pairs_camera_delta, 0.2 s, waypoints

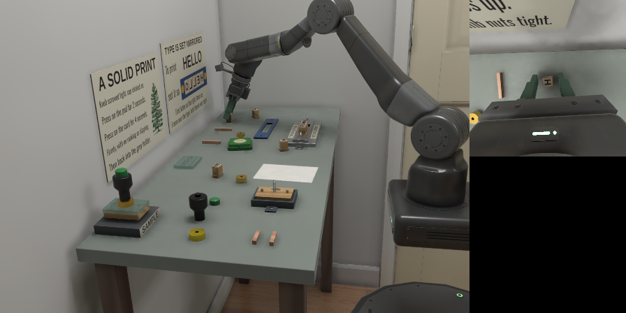R -24 -152 1662, -33 86 38, 19 -34 92, 40. Base. Camera 441, -6 -94 -33

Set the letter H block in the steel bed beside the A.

position x=+0 y=+0 z=+0 grip=-24 | base forward=+0 left=+0 turn_left=+0.0
